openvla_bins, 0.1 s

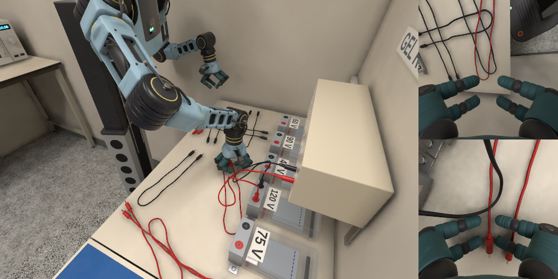R 91 119 785, 4 85 53, -98 14 -14, 18, tips 19 -17 109, 19 17 109, -19 18 108, -19 -17 108. L 35 -253 1029, 22 83 52, -81 -14 58, 24, tips 19 20 109, 19 -20 109, -19 -20 109, -19 21 109. Base. Camera 580, -2 -78 -63

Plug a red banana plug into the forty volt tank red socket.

129 129 128 127 128 128 25 128 131 128 128 126 128 128 126 128 128 130 128 128 128 128 128 128 128 54 128 128 128 128 128 128 128 128 128 128 128 128 128 128 128
